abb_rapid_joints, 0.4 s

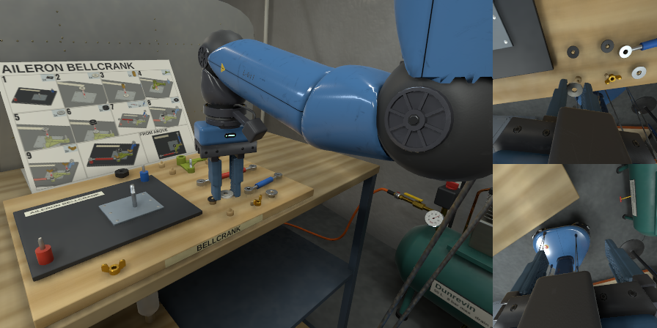R joints -3 -1 114 0 -113 4, 417 -195 131, 0 0 -100, 0 -100 0, 94. L joints 13 -13 114 0 -101 -12, 348 278 69, 1 0 -100, 1 -100 0, 26. Torso joints 815. Camera -108 415 308, 87 -33 -37, -35 -94 2
T_ROB_R: MoveAbsJ [-3.5,-1.0,113.7,0.0,-112.7,3.5], vmax, fine, tool0;
T_ROB_R: g_MoveTo 94.0;
T_ROB_L: MoveAbsJ [13.1,-12.9,114.1,0.1,-100.9,-12.4], vmax, fine, tool0;
T_ROB_L: g_MoveTo 25.6;
Set_torso [815.3];

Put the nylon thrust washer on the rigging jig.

T_ROB_L: MoveAbsJ [25.0,-3.6,110.4,0.0,-106.9,-13.7], vmax, fine, tool0;
T_ROB_L: g_MoveTo 0.0;
